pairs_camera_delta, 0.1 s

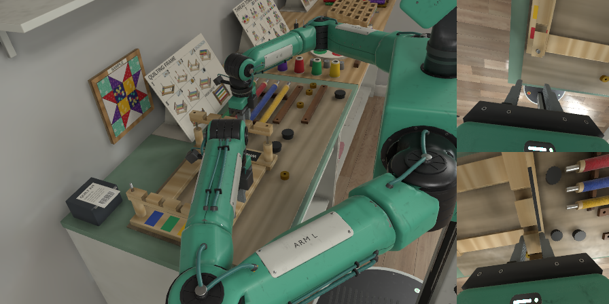R 55 -90 1251, 10 78 62, 44 -59 67, 28. L 19 129 918, 10 78 61, 45 -59 67, 46. Base. Camera 1677, -10 -78 -61

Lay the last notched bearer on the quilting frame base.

R: position x=-3 y=+1 z=+1 rotation rx=-0.1 ry=+0.0 rz=+0.1 grip=-28 | L: position x=+0 y=+0 z=+0 | base forward=+0 left=+0 turn_left=+0.0
